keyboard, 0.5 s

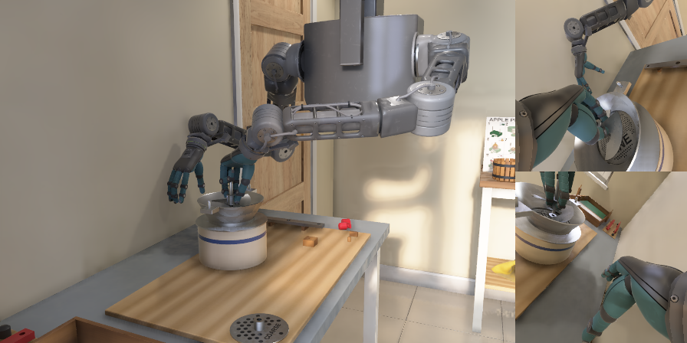R -204 319 1289, 0 100 0, -45 0 -89, 96, tips 15 -12 123, 21 106 124, 4 106 125, -13 107 122. L -63 275 1079, -20 98 -1, 55 10 -83, 9, tips 15 -36 123, 24 -55 125, 6 -66 125, -10 -43 56. Base. Camera 449, 0 19 98, 100 2 0

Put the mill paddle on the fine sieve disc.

L> f12 x9
